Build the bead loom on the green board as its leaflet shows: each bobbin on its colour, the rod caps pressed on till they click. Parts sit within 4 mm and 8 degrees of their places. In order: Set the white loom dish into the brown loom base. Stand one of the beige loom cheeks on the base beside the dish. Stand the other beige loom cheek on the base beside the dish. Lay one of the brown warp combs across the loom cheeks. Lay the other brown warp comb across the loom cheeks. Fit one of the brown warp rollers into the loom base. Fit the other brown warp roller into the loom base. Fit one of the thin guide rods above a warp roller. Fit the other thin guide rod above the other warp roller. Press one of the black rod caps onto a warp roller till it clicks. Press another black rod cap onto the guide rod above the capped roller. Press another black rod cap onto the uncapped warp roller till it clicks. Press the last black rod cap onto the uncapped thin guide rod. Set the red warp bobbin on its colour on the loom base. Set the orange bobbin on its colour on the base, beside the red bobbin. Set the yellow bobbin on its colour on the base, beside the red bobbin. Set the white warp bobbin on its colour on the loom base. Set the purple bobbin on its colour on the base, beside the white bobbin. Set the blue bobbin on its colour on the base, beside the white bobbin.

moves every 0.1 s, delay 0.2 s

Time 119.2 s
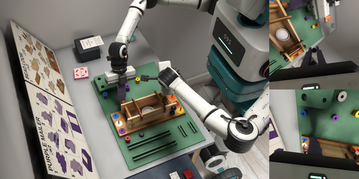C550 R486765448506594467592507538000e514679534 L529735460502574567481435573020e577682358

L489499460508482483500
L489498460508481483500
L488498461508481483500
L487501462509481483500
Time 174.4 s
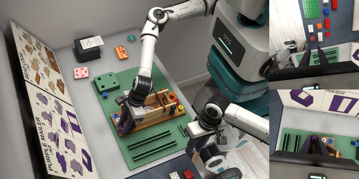C550 R485765416469594487462500592031e521682496 L552740376487599494408486462031e624671339

R493465515499518498500
R491467521499522497500
R489473527500524497500
R485482533500525497500
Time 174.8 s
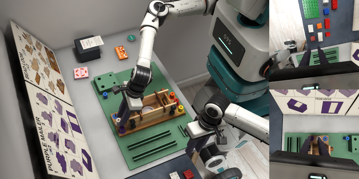C550 R483751420469595491478502597031e521674498 L552740376487599494408486462031e624671339

R483490537499525497500
R481496541499525496500
R481499543499524497500e494496521
R481502542499524497500e495497520
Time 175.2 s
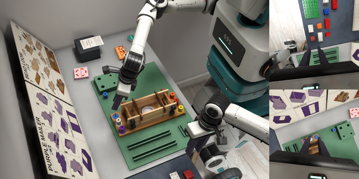C550 R477742433472596501515503599031e519670504 L552740376487599495408486462031e624671338

R482505540500525497500
R485513536500525496500
R488522531499525497500
R490529525499524497500
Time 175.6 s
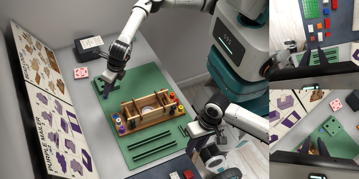C550 R469743452479597509551503586031e517669512 L552740376487599494408486462031e624671338

R492534519500522497500
R495533513500517498500
R497528508500511499500
R499518504500505500500
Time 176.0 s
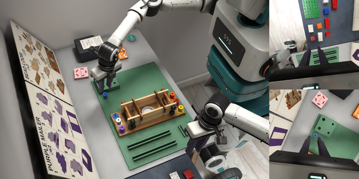C550 R464755463488598514578500562031e516677514 L552740376487599494408486462031e624671338

R500508501
hold
hold
hold
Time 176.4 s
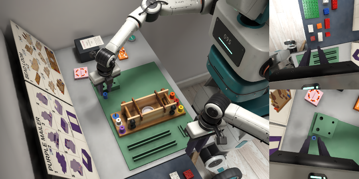C550 R464763465491598515584500554031e515682513 L552740376487599494408486462031e624671339

R499508500499501500500
R499517500
R500519500
R501515499
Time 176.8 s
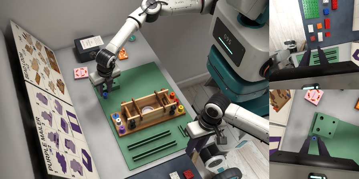C550 R463766466491599514585500553031e515682513 L552740376487599494408486462031e624671339

R500508499
R500503500
hold
hold
